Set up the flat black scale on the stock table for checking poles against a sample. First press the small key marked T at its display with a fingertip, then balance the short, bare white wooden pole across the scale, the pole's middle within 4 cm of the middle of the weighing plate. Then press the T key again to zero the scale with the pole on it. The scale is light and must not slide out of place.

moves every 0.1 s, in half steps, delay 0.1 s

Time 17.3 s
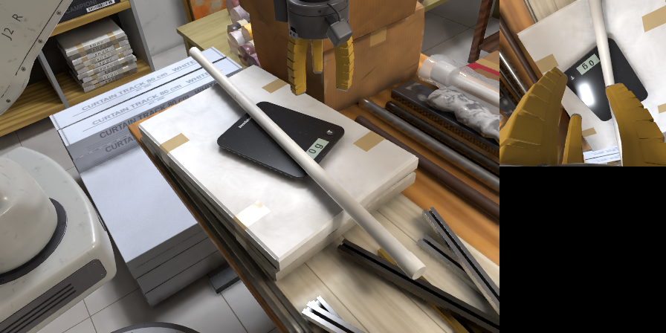C543 R515600408500600500412501452071e461516379

hold
hold
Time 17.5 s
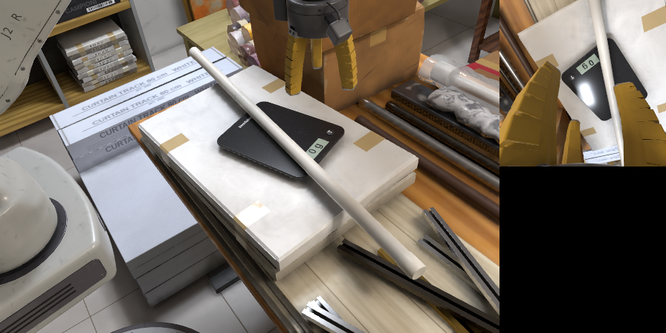C543 R515600408500600500412500452081e461516379

hold
hold
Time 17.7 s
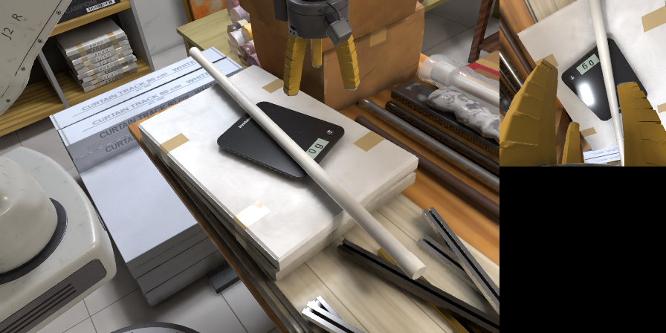C543 R515600408500600500412500452081e461516379

hold
hold
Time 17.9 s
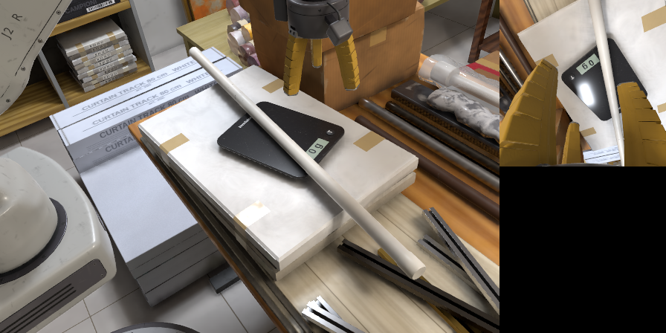C543 R515601408500600500412500452081e461516379

hold
hold
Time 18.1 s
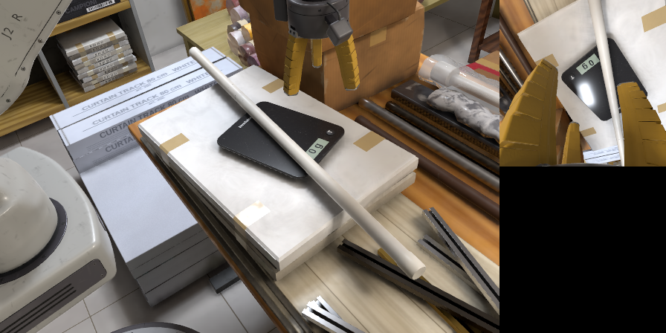C543 R515601408500600500412500452081e461516379

hold
hold
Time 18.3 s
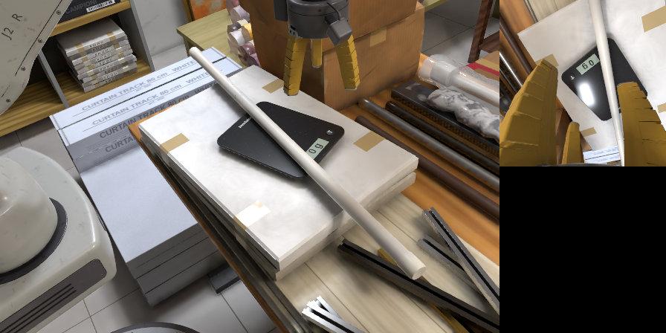C543 R515601408500600500412500452081e461516379

done
